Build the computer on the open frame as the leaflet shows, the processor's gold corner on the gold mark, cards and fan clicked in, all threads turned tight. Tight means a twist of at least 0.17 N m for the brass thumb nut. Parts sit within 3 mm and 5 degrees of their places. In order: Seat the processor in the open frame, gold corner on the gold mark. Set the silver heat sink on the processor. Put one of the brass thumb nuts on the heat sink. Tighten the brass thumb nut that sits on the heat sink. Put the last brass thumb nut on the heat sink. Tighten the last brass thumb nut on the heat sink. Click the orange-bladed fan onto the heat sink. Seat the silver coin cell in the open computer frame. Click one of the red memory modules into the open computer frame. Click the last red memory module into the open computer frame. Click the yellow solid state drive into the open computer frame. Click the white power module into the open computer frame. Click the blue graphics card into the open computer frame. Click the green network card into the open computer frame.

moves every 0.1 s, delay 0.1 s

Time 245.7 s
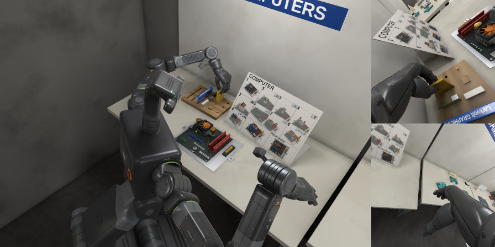C544 R579694370500600500593500537096t515488623i521606624m504606625r487607622l472604602e527706321 L551752582499600500425499566001t515461625i524446626m505445625r490460564l479460558e463714578

Lt509452467r500500497l500500498
Lr500500497l500500498
Lr500500497l500500498
hold
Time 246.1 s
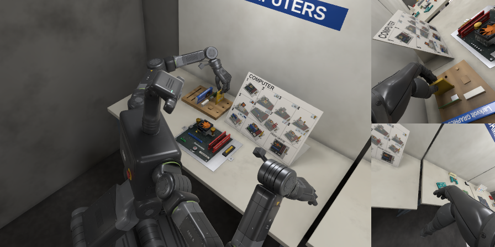C544 R579694370500600500593500537096t515488623i521606624m504606625r487607622l472604602e527706321 L551752582500600500425499566000t515460624i524445626m505445625r490460560l479460555e463714578

Li493528485r500499498l500499498
hold
L499499499
Lr499499499l500499498
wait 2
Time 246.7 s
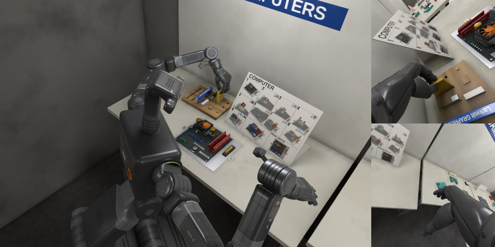C544 R579694370500600500593500537096t515488623i521606624m504606625r487607622l472604602e527706321 L551752582500600500425499566000t515460624i524446626m505445625r490459557l478459552e463714578

L499490500r500499499
L499480500
L499471500
L499470499
